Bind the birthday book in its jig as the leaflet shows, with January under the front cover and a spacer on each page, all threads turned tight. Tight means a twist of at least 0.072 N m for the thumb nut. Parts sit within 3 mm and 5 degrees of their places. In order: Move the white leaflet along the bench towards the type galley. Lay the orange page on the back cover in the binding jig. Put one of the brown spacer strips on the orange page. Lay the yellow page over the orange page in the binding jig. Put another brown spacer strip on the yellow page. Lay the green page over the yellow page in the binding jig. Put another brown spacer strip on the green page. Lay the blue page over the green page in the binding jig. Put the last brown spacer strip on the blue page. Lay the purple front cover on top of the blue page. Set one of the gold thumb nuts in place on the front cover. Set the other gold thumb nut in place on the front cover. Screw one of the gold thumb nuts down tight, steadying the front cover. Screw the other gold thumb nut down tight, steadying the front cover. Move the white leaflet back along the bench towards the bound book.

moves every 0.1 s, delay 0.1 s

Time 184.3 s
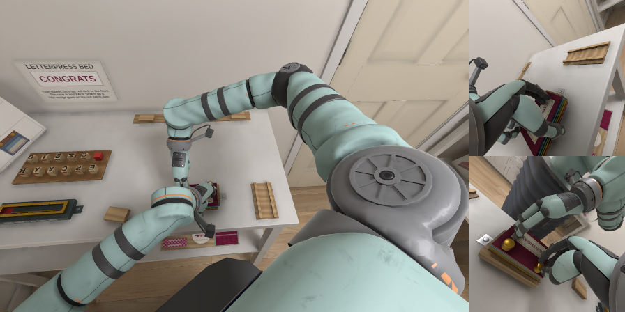C553 R472637326500600500472500404000t507536601i520547604m504546604e543562344 L487638311500600502464502407052t513493604i518429605m503428605e425604239 E460549

R504503499500553500500t506501500i498499499m500501500e534485500
R504503498500545500500t506499501i499500500m500502501e521481500
R503503498500534500500t506497501i500501500m500502501e507480501
R503503498500528500500
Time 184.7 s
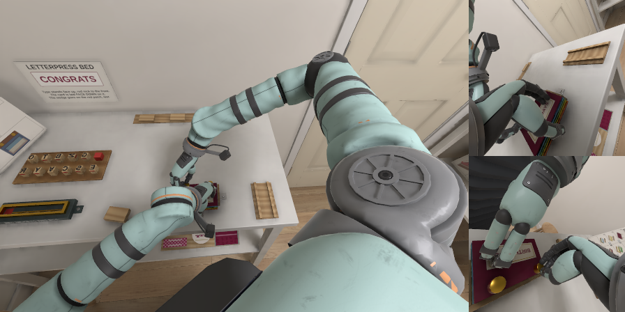C553 R472637327500600500415501448001t508534602i517549604m504547604e552553345 L487638312500600502464502407052t513493604i518429605m503428606e425604239 E460549

R503503497500525500500t505499501i500499500 L499507499
R502503496499514500500t504497502i499500500m500503501
R502503496499502500500t504492502i500503501m500506501e496497501
R503503497500489499500t504490502i500506501m500508501e488494501
